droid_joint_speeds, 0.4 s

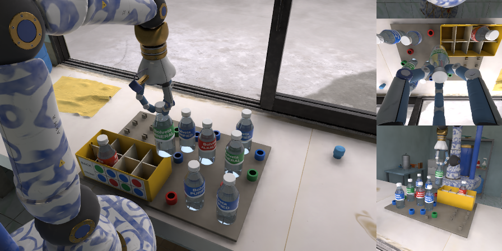R joints 4 -2 20 112 0 69 -60, 392 100 300, 1 0 -100, 23 97 0, 24, tips 0 -19 146, 18 10 146, -18 10 146. Torso joints 589. Base. Camera -18 -388 748, 56 54 -63, 67 -74 -3

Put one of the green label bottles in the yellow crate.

[-0.23, -0.32, 0.24, 0.18, 0.15, 0.11, 0.41, 0.93, 0.000, 0.000, 0.000, 0.000, 0.000, 0.000, 0.000, 0.000, 0.000, 0.000, 0.000, 0.000, 0.000]
